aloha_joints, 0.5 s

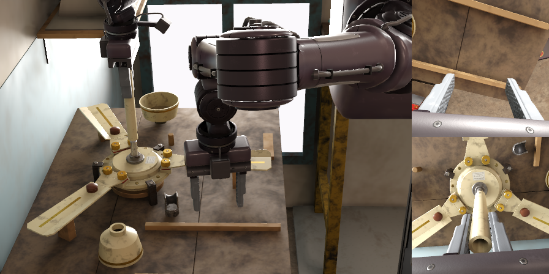R joints 118 17 -120 83 -72 29 154, 544 -93 238, 0 0 -100, 0 100 0, 22. L joints 112 47 -121 132 -69 1 -88, 347 170 143, 0 -1 -100, -98 -18 0, 67. Torso joints 754. Base. Camera 290 1168 861, 6 -86 -50, -100 -6 -3
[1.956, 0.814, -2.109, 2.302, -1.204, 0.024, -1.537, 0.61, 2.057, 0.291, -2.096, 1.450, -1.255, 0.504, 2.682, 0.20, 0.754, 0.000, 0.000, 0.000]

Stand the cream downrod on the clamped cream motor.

[1.956, 0.813, -2.109, 2.302, -1.204, 0.024, -1.537, 0.61, 2.048, 0.292, -2.097, 1.450, -1.250, 0.497, 2.683, 0.10, 0.754, 0.000, 0.000, 0.000]
